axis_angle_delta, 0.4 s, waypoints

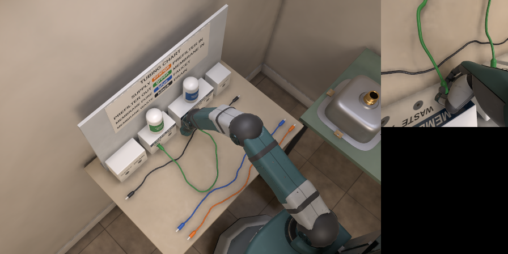R 701 -33 822, 62 -49 -61, -19 66 -73, 1, tips 22 36 105, 19 58 109, 7 45 63. Camera 147 403 2287, 32 -26 -91, -62 -79 1

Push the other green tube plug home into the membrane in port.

position: 1.7 -0.1 0.6; rotation: 0.11 -0.99 -0.10 0.9; gripper: 0.0; thumb: 0.0 2.3 -1.6; index: 0.7 -3.2 -2.7; middle: 0.0 0.0 0.0
